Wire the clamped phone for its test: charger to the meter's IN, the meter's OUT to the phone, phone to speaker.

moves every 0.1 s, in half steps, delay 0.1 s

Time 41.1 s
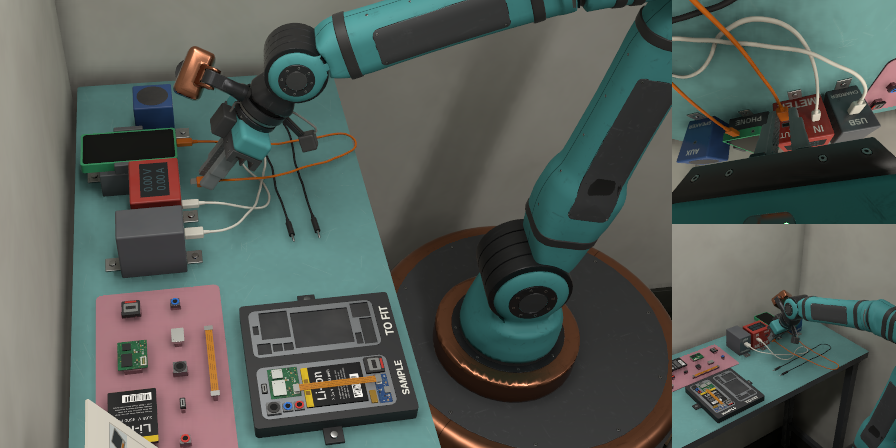C545 R461733506446583490517500402015

hold
R496498502
R490500502
R486500502500502500500
R487500501
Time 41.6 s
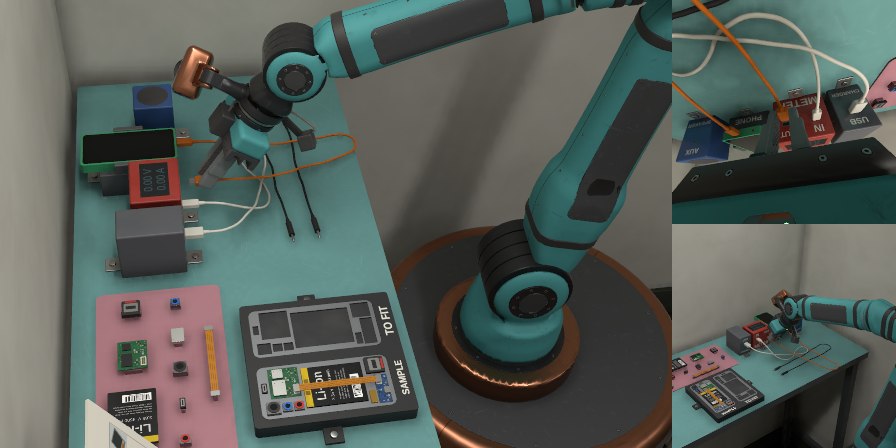C545 R460733506446583490517500402015

R487498499
R487496499
R483496497
R481496497
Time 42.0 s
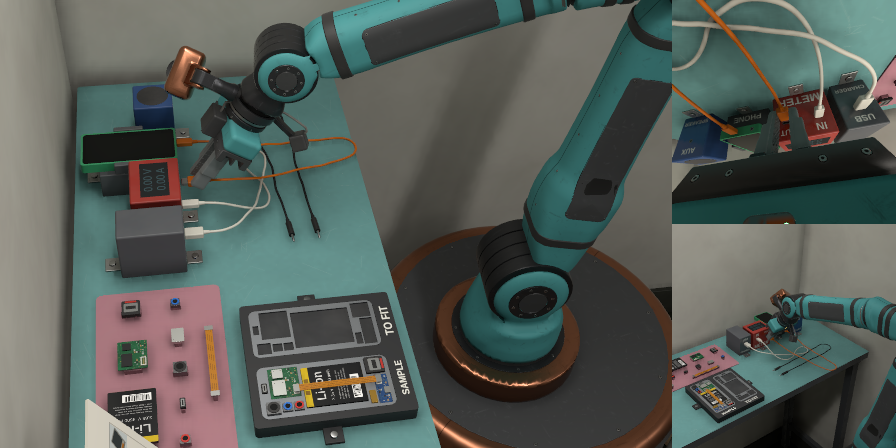C545 R457733506446584491517500401015

R476498495
R474498496499500503500
R477498497
R484498498
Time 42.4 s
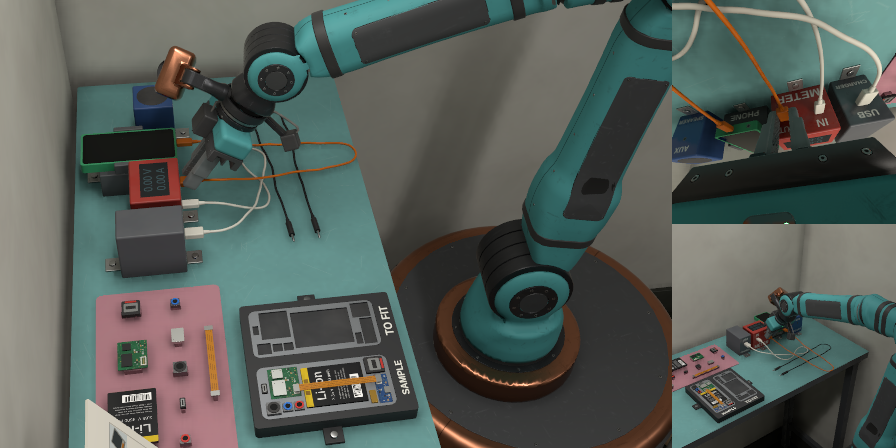C545 R455733506448585491517500401015

R493498499
R501498502
R504498500
R505498502
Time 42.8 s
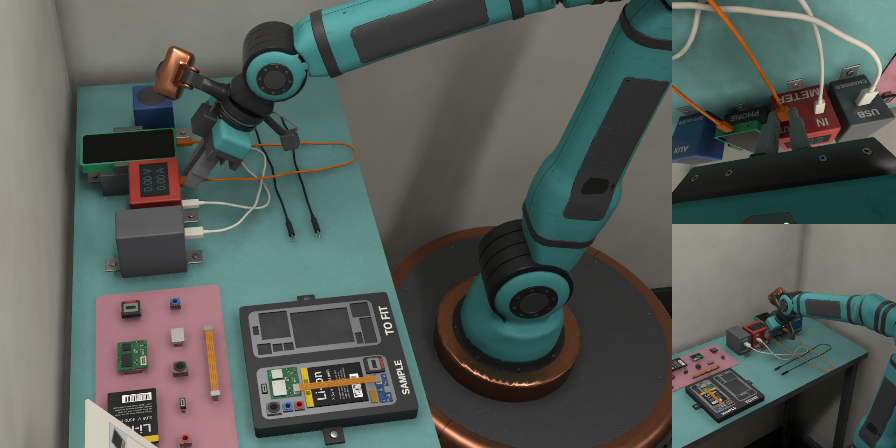C545 R455733506447584491517500401015

hold
hold
hold
R503498501501500497510
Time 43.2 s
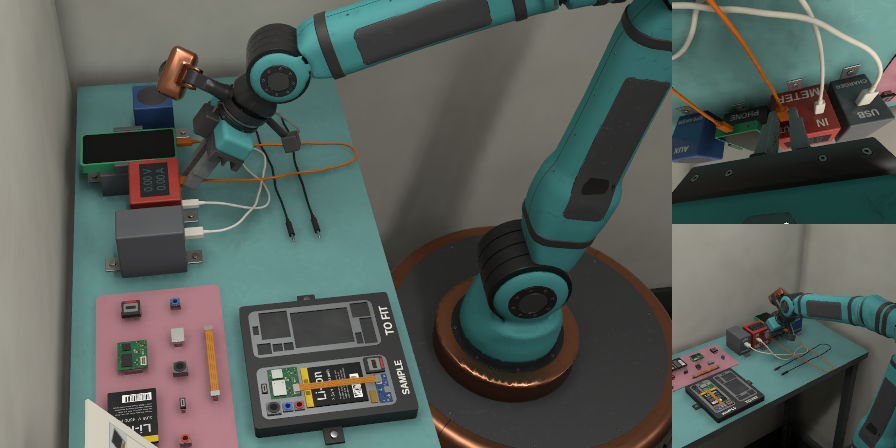C545 R455733506445583490517500401015

hold
R500498500
R502496499
R509480500500498500500
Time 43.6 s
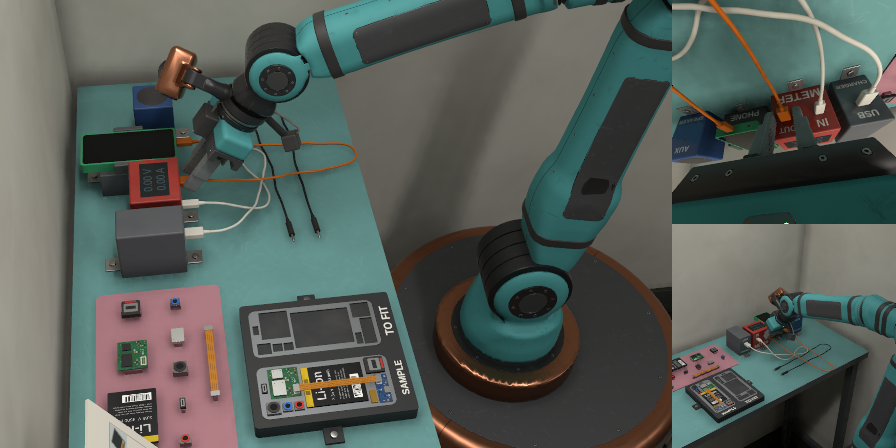C545 R455733506446584491517500401025

R518462501500492500500
R524456500500480500500
R527460497500466500500
R530470493500458500500
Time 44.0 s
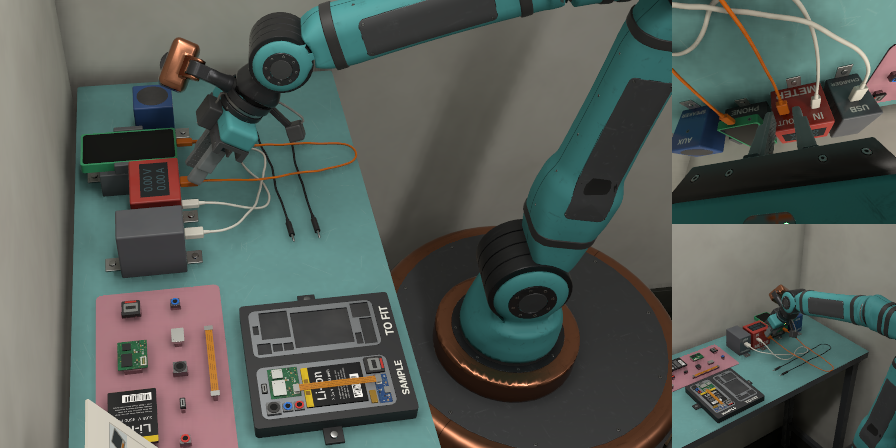C545 R458728506447584487524500403025

R533476490500454500500
R537482490500454500500
R541486488498454501497
R543490489498454501497
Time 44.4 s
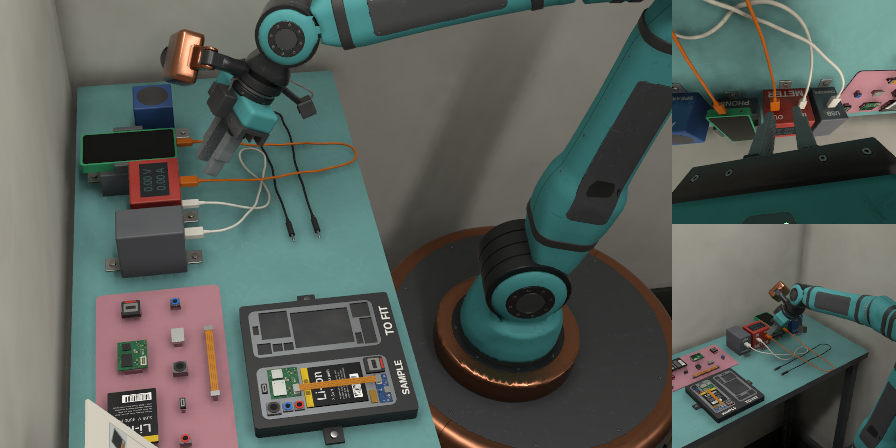C545 R463724504453584474549500413025

R543494489498454501500
R543498489500454500500
R543500489499454498500
R543502489499454498500
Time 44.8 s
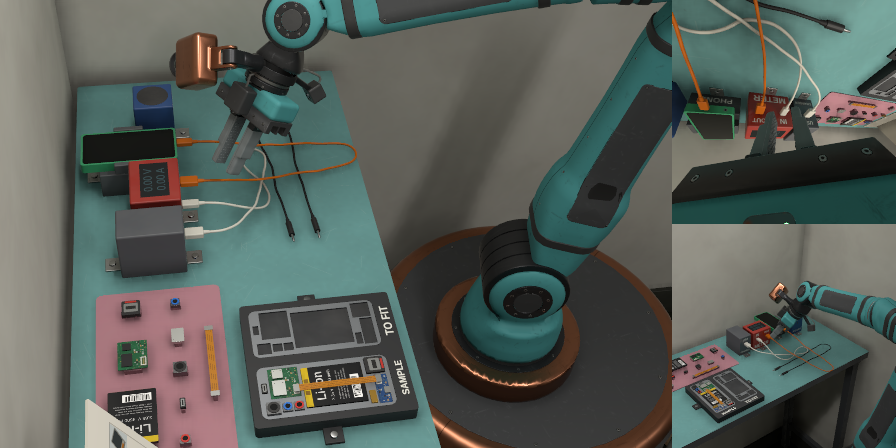C545 R471724502461584461571500430022

R544502491499454498500
R544504491500454500500
R544506491500454500500
R544508491500454500500
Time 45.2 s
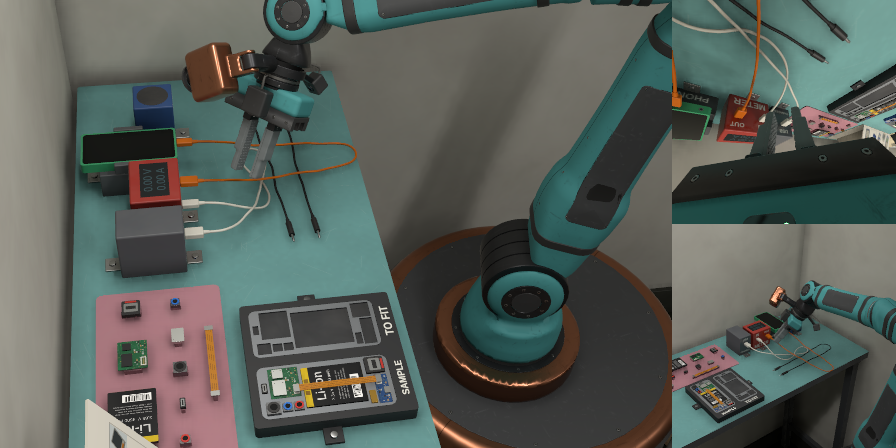C545 R477724500472584453586500449022

R542510490499454498500
R542512490499454498500
R540516491499454498500
R538522492500454500500
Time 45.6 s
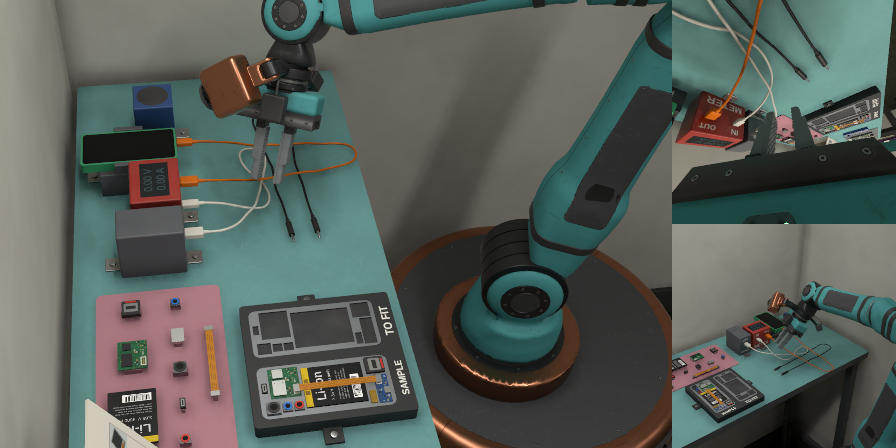C545 R485727498488584447598500479022

R534524493500454500500
R528528494500454500500
R522530495499456498500
R515528495499464498500
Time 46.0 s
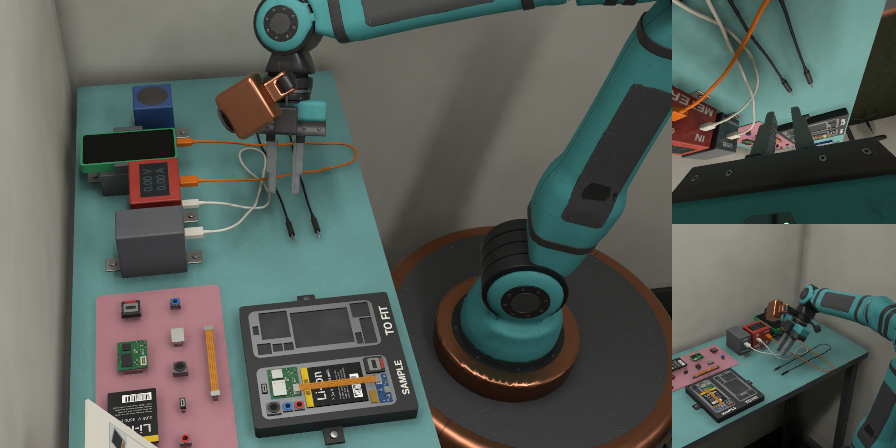C545 R490731497501584446600501503022

R511522495499472498500
R507514497500484500500
R504508498500490500500
hold
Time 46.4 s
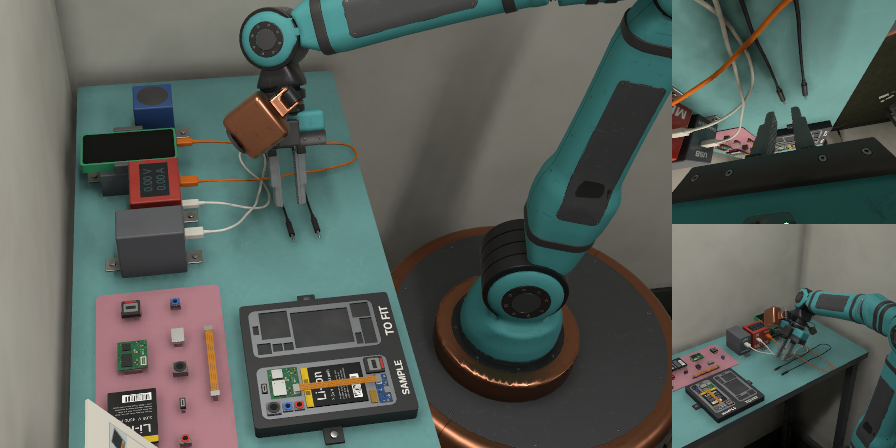C545 R492736496512584447597500522022

hold
hold
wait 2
R502518495500498500500
R502534490
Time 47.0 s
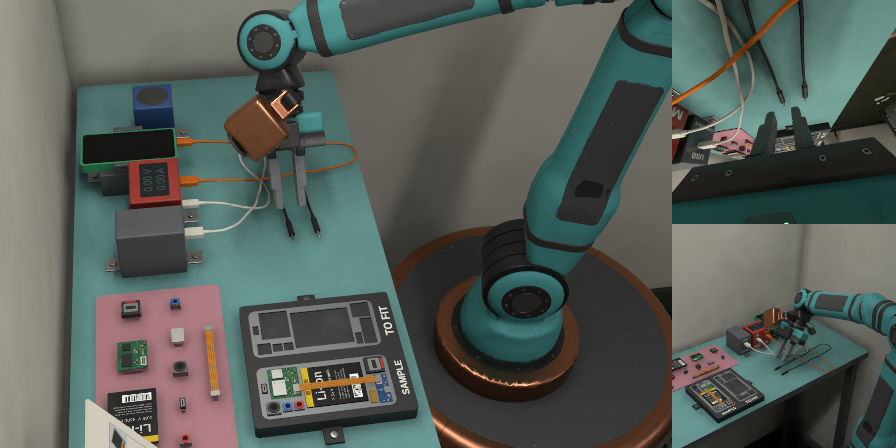C545 R492736496513584447597500524022

R502544490
R503536492
R504526494
R503516497
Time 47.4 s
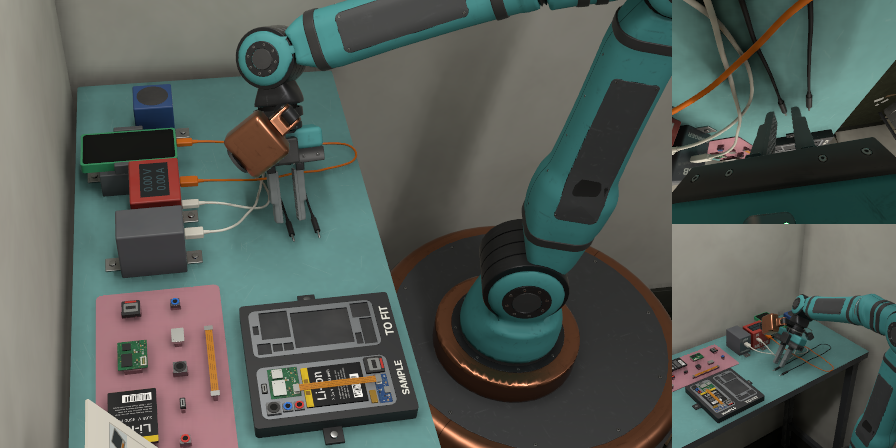C545 R492743494514584447597500525022

R501508497
hold
R502500499
hold
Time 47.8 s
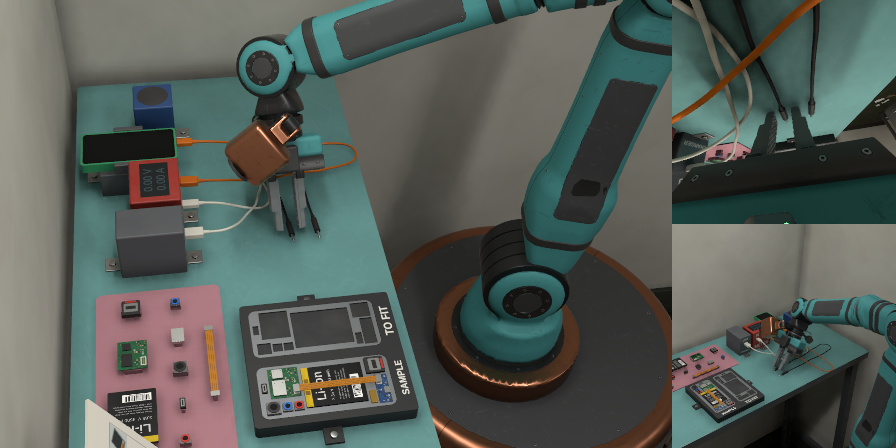C545 R492745494514584447597500525022

R503498501500500500478
hold
hold
hold
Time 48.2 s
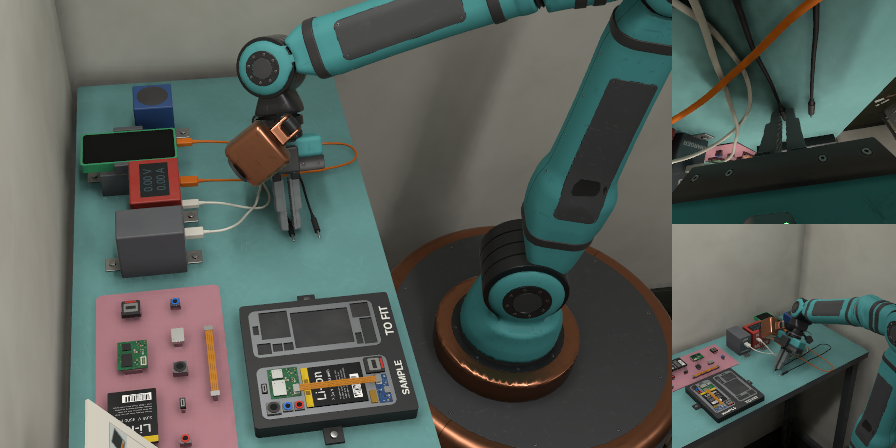C545 R493745494514584447597500525007

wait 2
R500482504500506500500
R495466509500514500500
R490450518500526500500
R485448524501536502500
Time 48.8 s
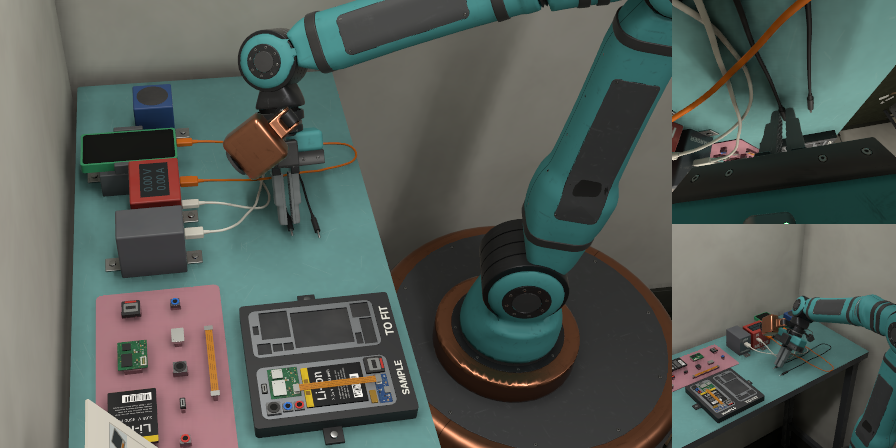C545 R492742495511584447598499520007

R480450533501544502500
R477456541501546502500
R472464545500546500500
R472468550500546500500
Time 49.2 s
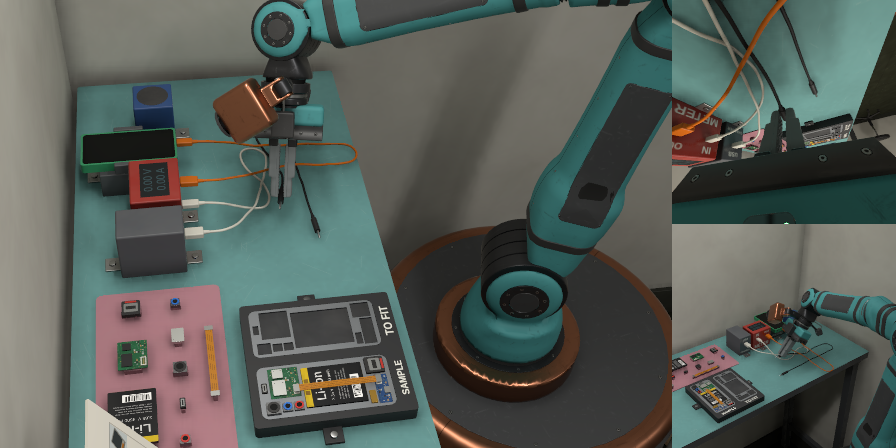C545 R488733502495584446600500491007

R469474553500546500500
R470478555501546502500
R468484556501546502500
R468486556501546502500
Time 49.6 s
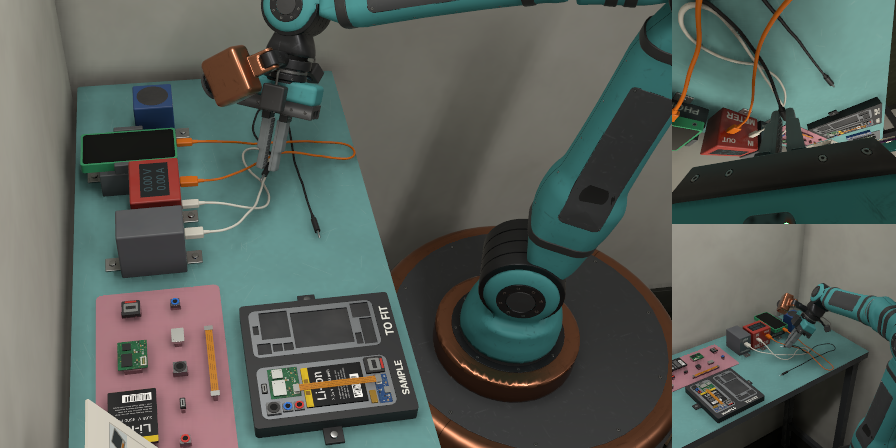C545 R482729511480584449593499463007

R466490557501546502500
R467494559502546499500
R467496559502546499500
R467498559502546499500
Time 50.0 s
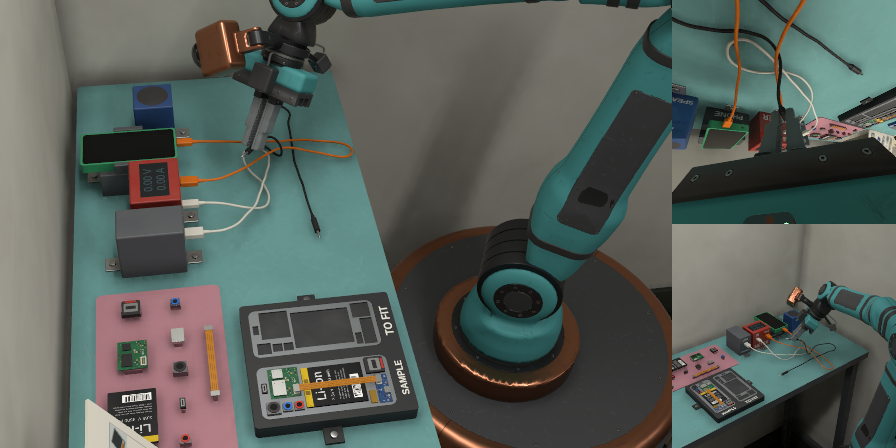C545 R476728520469584455581499442007

R465500560501546502500
R465502560501546502500
R465506560501546502500
R465508558503544501500
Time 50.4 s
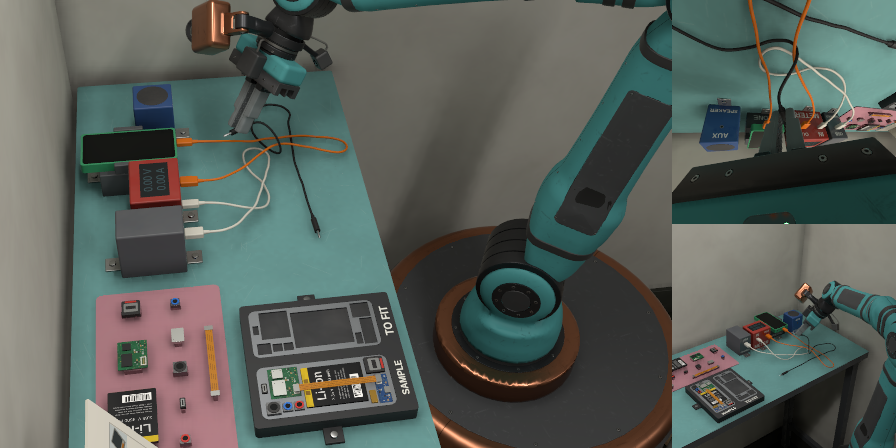C545 R469728532456584467559499419007

R464510556503544501500
R463512554503544501500
R464514547500544500500
R464514542500540500500
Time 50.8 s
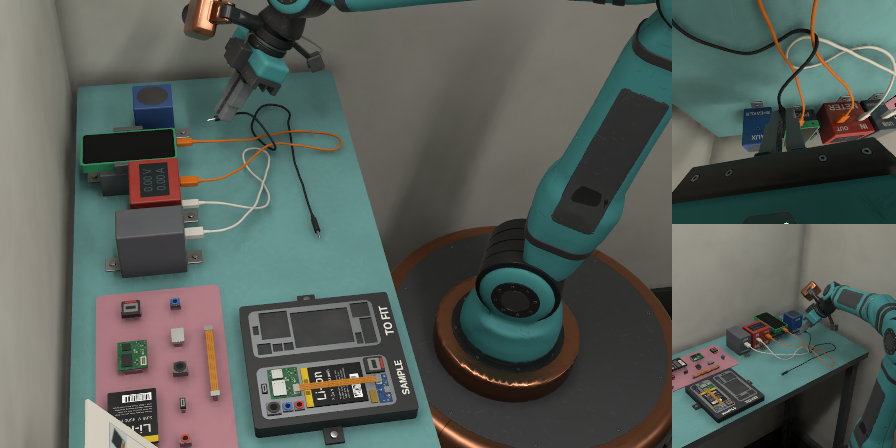C545 R463731541449584480536500407007

R465512534500534500500
R464512527503526501500
R471508518503516501500
R480504509
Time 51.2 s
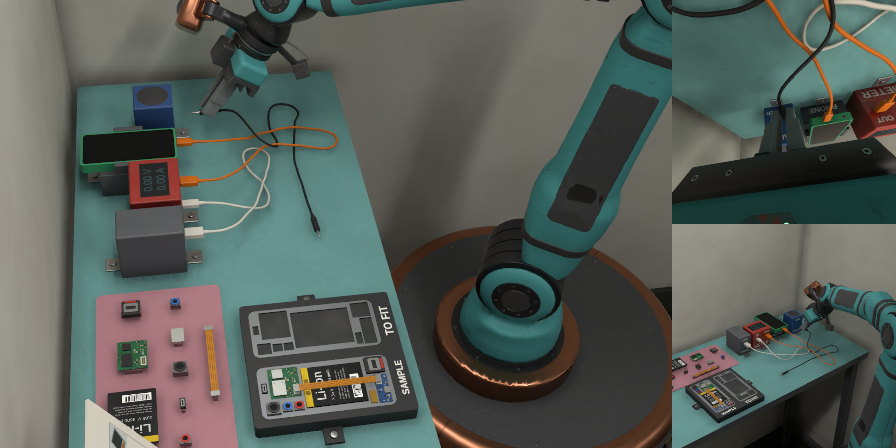C545 R457733546447584489520500402007

R490498502
R496498500
hold
hold
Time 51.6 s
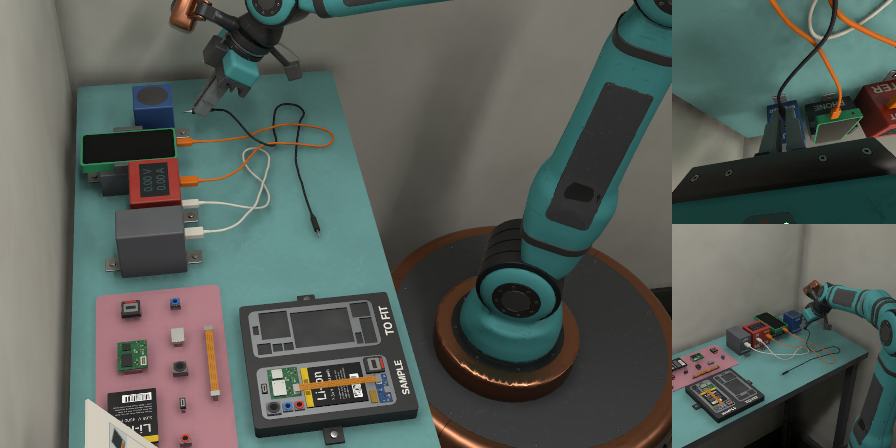C545 R454733547446584490518500402007

R503498501
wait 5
R504496498
hold
hold
R502498499
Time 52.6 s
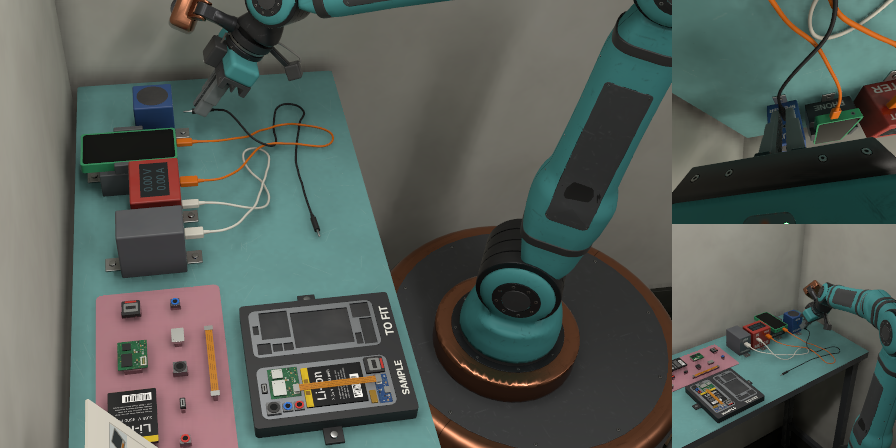C545 R455733547446584490518500402007

hold
R500498500
R495498504
R488498508
R486498508
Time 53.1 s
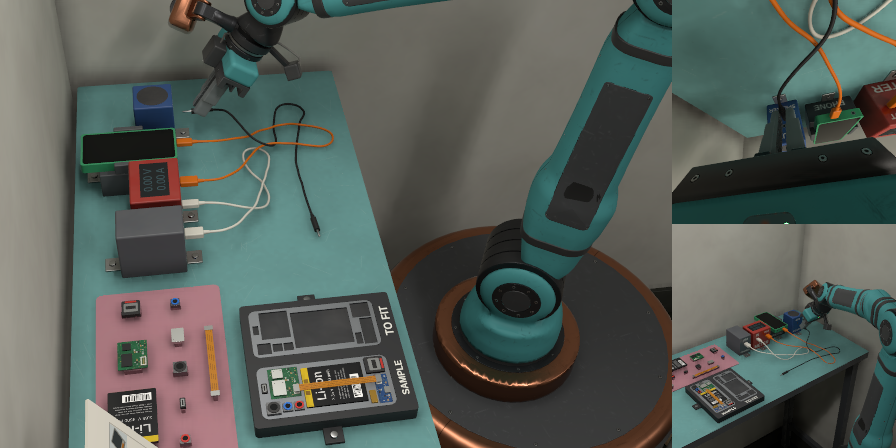C545 R454733547446584490518500402007

R485498507
R487498501
R487498499
R485498496
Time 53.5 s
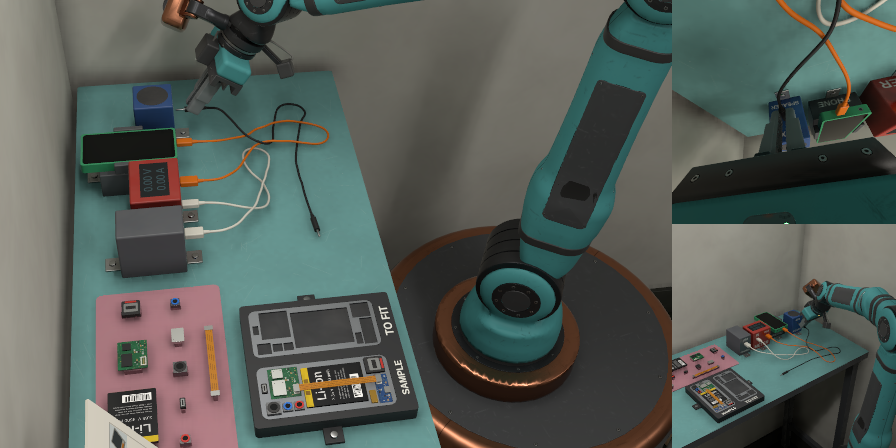C545 R451734548447584490518500402007

R483496497
R483496497
R480496496
R479498496
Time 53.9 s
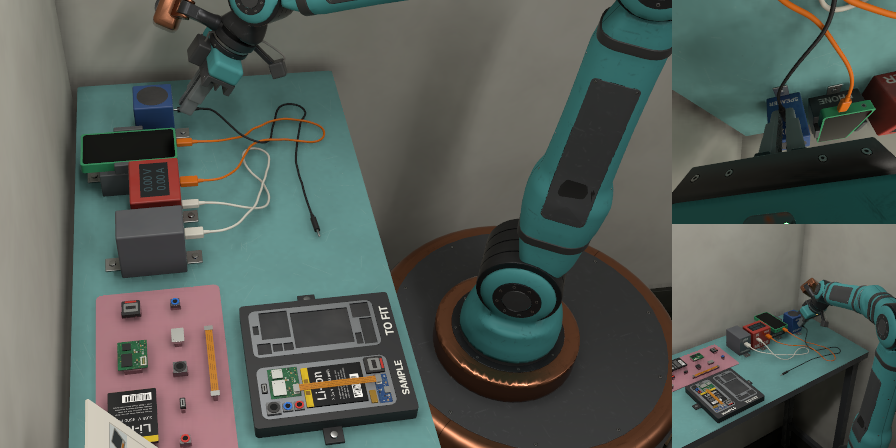C545 R448734547447585490518500402007

R476498495
R479498496
R486498498
R493498499
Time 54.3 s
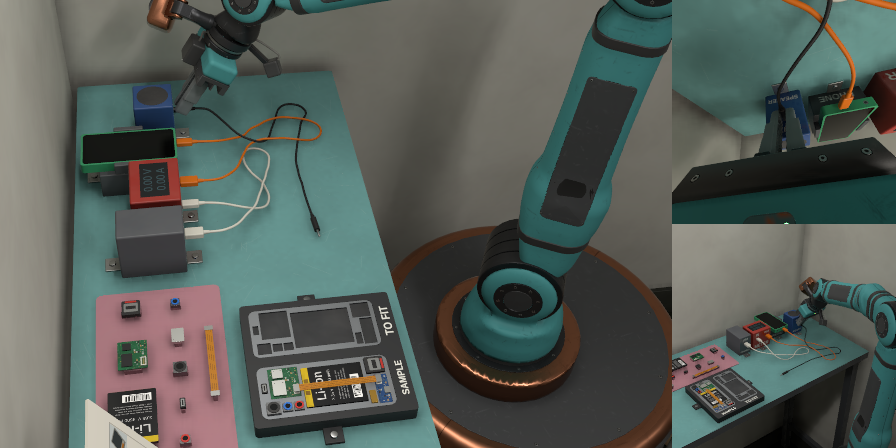C545 R447733547448585491518500402007

R502498499
R504498500
R507498501
hold
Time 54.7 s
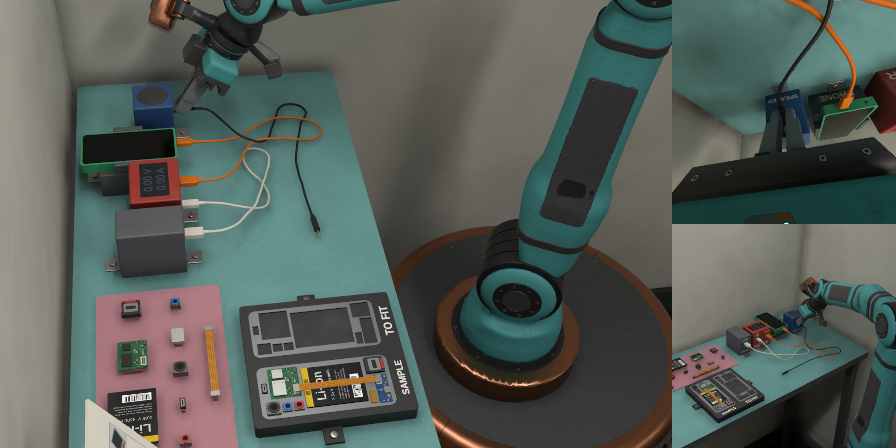C545 R447733547447584491518500402007

hold
R502498499499500498510
R500498500500500496500
R500498500
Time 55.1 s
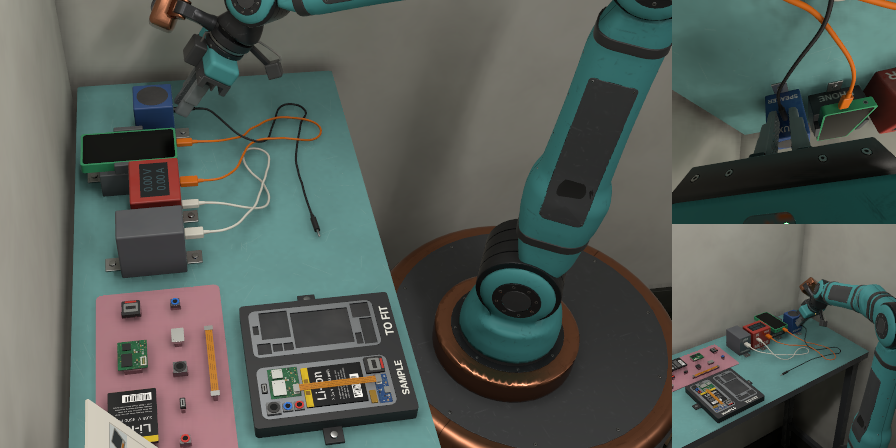C545 R447733547447584490518500402017

R502494499
R512478497500498500500
R523460492500492500500
R536452482500480500500
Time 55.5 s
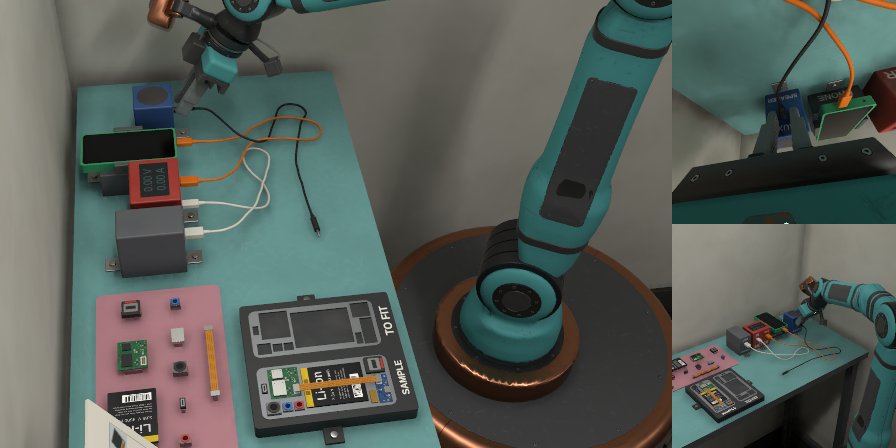C545 R448731547448585490519500402017

R545456469500466500500
R552468459500458500500
R554478454500454500500
R557484450498454501500
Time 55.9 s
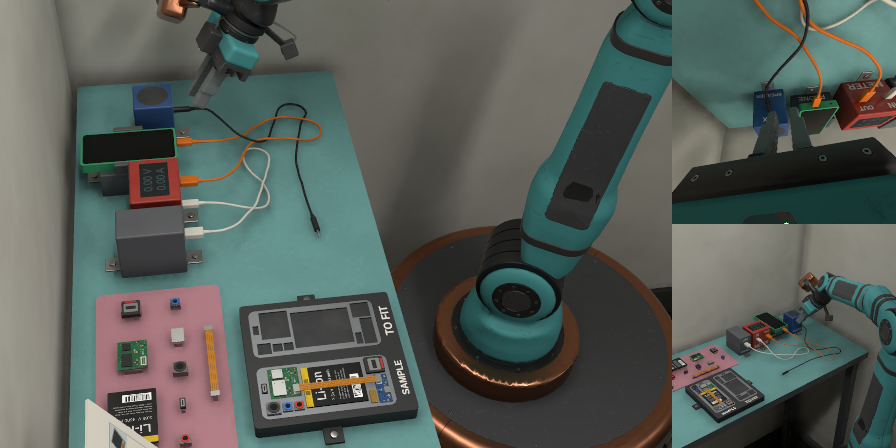C545 R456725540452585479541500409017

R556490448498454501500
R557494446498454501500
R557496446500454500503
R557498446499454498500
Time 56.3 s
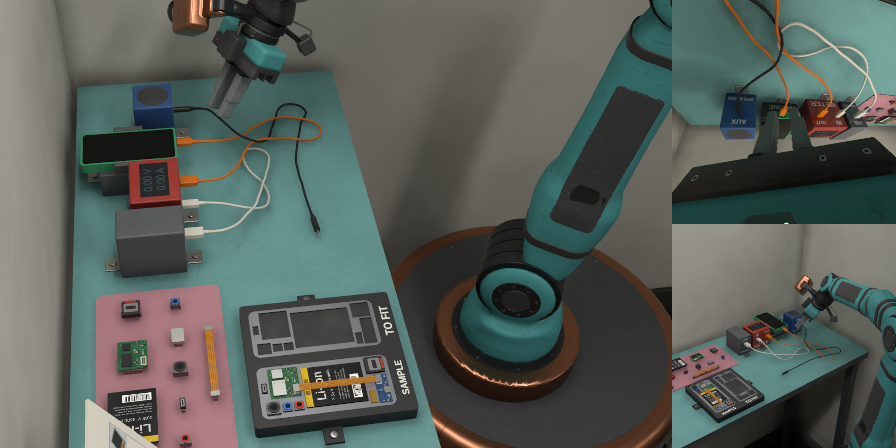C545 R466724531459585466564501423020

R556498448499454498500
R556500448497454499500
R557502450498454501500
R558504449498454501500
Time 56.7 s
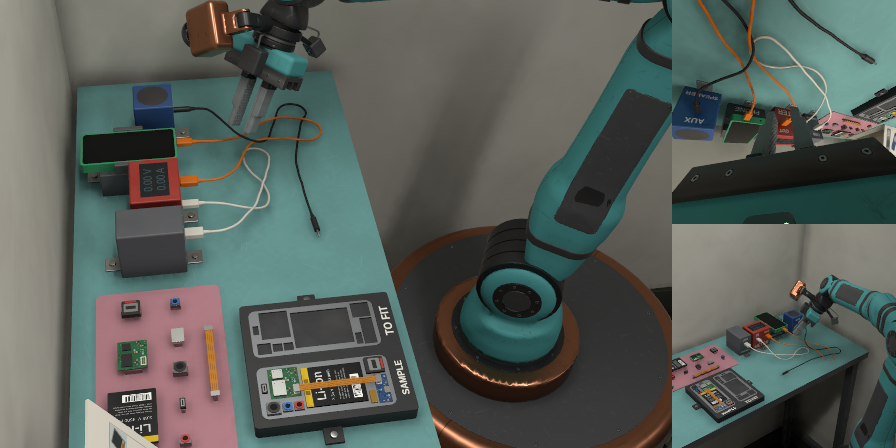C545 R475724522470585456583500444020

R558504449500454500500
R558504448499454498500
R557506450499454498500
R557508450497454499500
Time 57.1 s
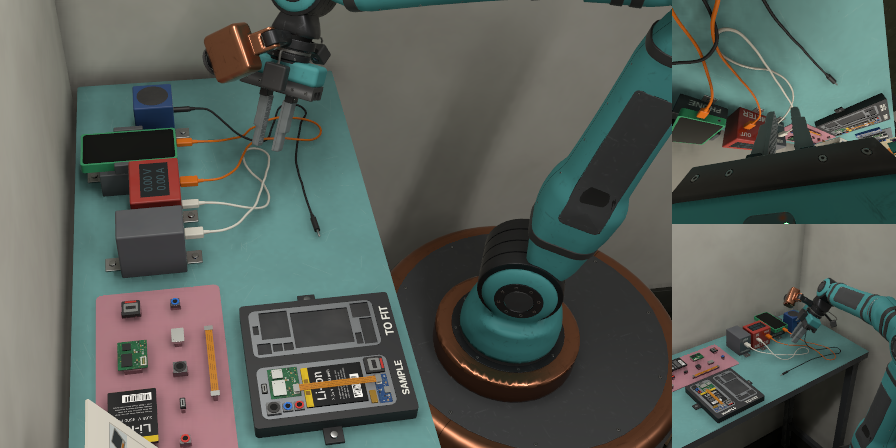C545 R485725513483585449595500469020

R557510450497454499500
R556514453497454499500
R554520454499454498500
R551528457500454500500
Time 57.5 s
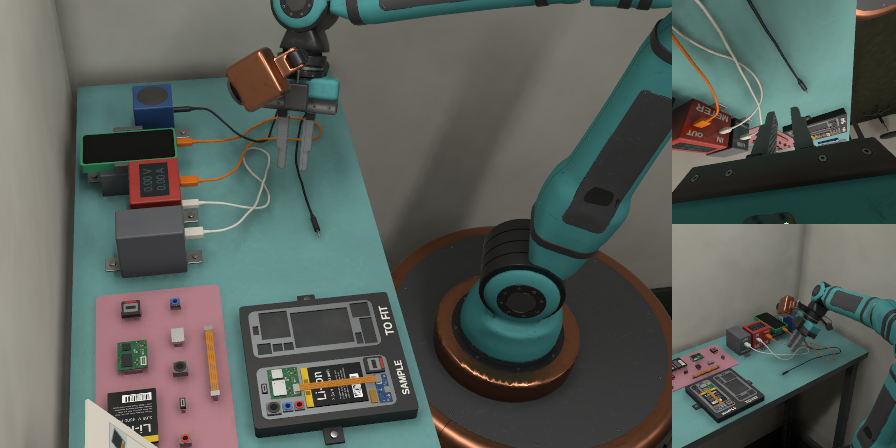C545 R495728505498584446600500497020

R544532461500456500500
R532532473498464501500
R521528484499474498500
R510520493499484498500
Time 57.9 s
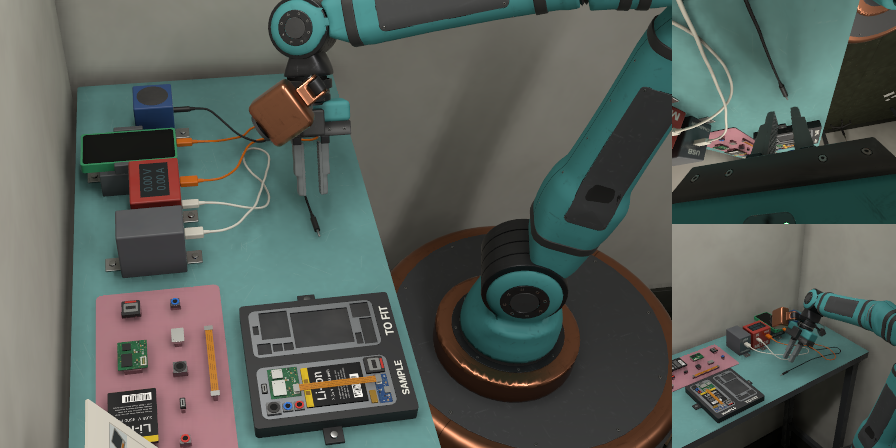C545 R501734499511584447598500520020

R505512496
R502506499500496500500
R502502499
R503500501
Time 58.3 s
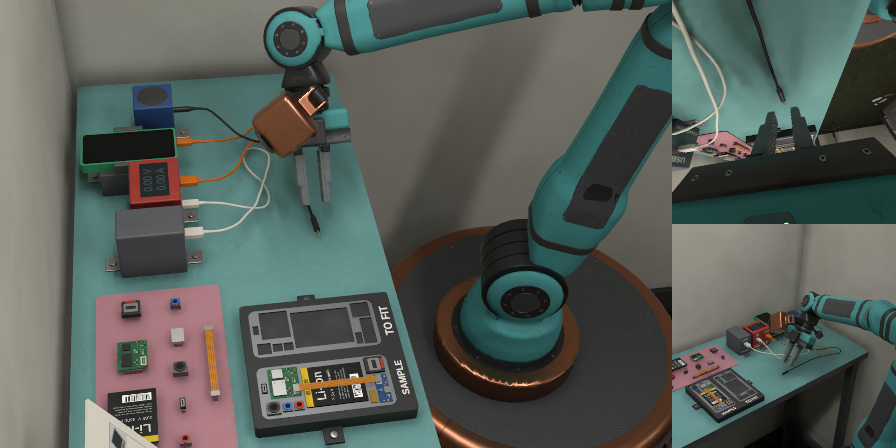C545 R501736498513584448597500524020

R502500499
hold
hold
R502516499500498500500
R503534497
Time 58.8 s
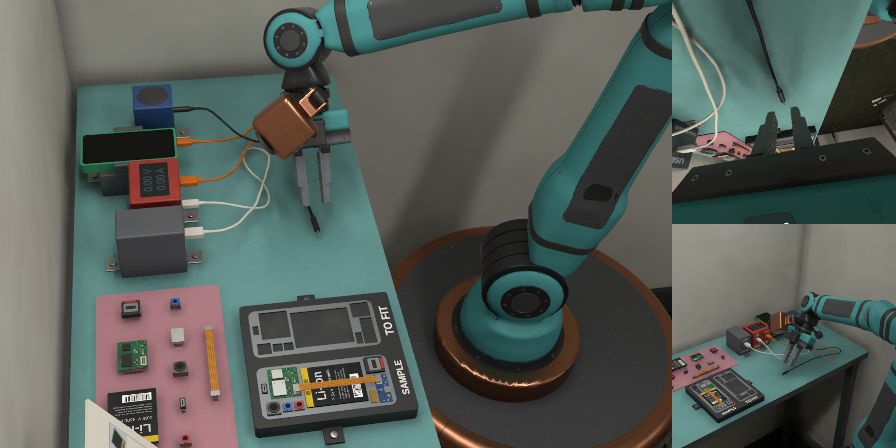C545 R501736498513584448597500524020

R502544495
R504538494
R503524497
R504516498
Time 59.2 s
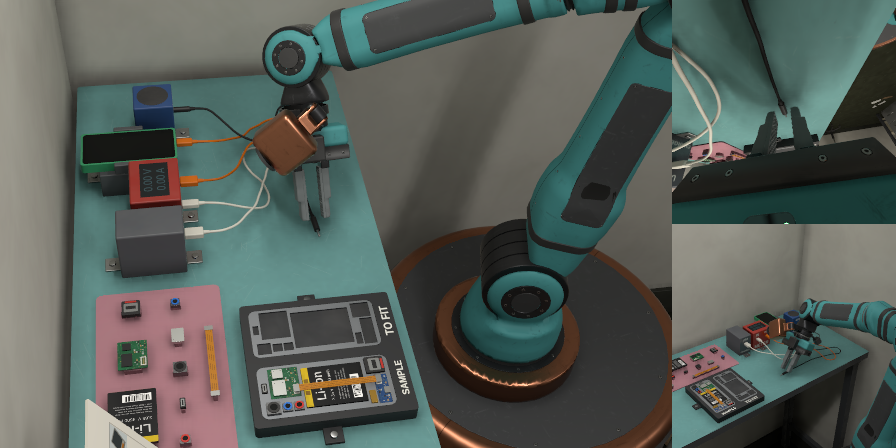C545 R502743497514584448597500525020

R502508499
hold
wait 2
R501498502498500501480
hold
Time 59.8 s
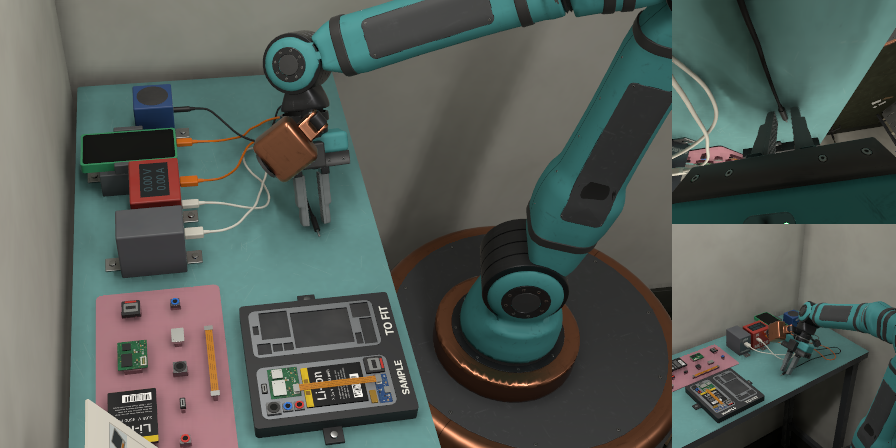C545 R502745497514584448597500525020

hold
hold
hold
hold
R499484503500506500500
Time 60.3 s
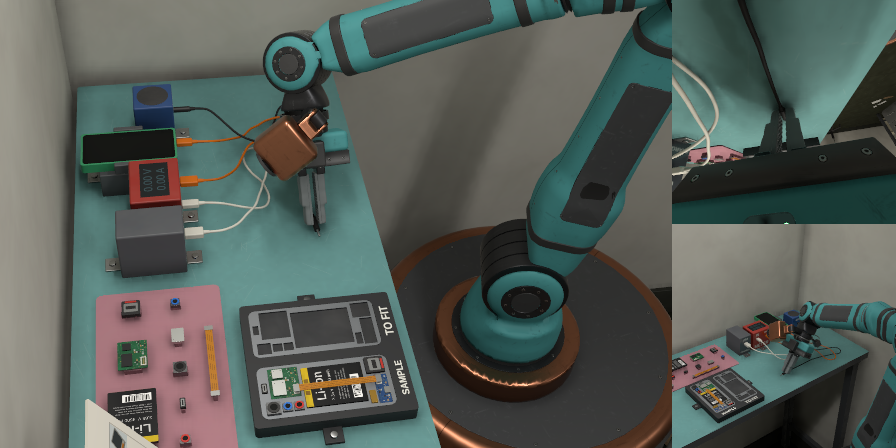C545 R501745497514584447597500525007

R498470505500514500500
R493458508500528500500
R489456509500536500500
R483456510500544500500
